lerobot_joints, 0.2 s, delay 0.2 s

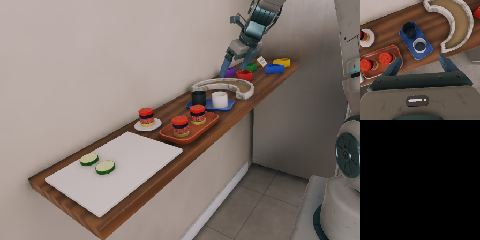R joints 59 25 11 99 24 32 130, 489 -431 161, 50 -16 -85, -31 -95 0, 100. Torso joints 532. Camera 115 419 414, 54 -73 -43, -83 -56 -10
{"j1.pos": 59.3, "j2.pos": 25.1, "j3.pos": 10.5, "j4.pos": 98.5, "j5.pos": 23.5, "j6.pos": 31.7, "j7.pos": 130.1, "grip.pos": 91, "t1.pos": 532.3}

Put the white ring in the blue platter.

{"j1.pos": 59.4, "j2.pos": 24.8, "j3.pos": 10.5, "j4.pos": 98.7, "j5.pos": 23.6, "j6.pos": 32.1, "j7.pos": 130.0, "grip.pos": 91, "t1.pos": 532.3}
